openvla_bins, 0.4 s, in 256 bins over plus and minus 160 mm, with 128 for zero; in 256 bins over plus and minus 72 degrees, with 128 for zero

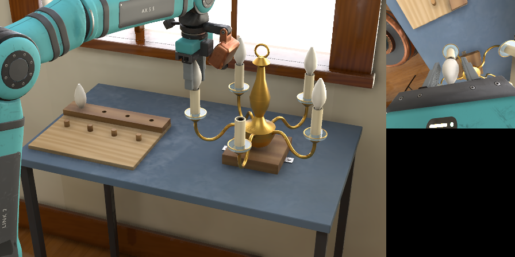R 5 -122 1623, 1 87 49, 48 -44 76, 51. Base. Camera 912, -1 -87 -49

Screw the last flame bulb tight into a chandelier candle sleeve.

127 111 117 128 128 128 117 128 128 128
